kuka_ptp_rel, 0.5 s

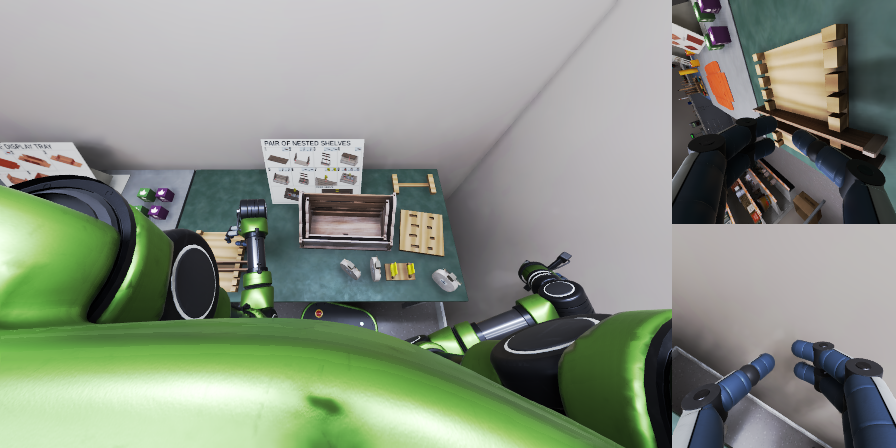R joints 55 -11 126 30 -81 58, 369 -573 270, 34 -72 -61, -66 -64 39, 16, tips 0 -17 145, 12 16 146, -12 16 146. L joints 22 -12 109 -14 -106 67, 306 457 137, -20 76 -62, -14 -65 -75, 14, tips 0 16 145, 12 -15 147, -12 -15 146. Torso joints 758. Base. Camera 91 13 941, 41 9 -91, 21 -98 0

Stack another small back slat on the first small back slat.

R: GRIP(16.0)
L: PTP_REL {A1 19.67, A2 0.94, A3 0.85, A4 18.03, A5 8.26, A6 17.10}
L: GRIP(14.6)
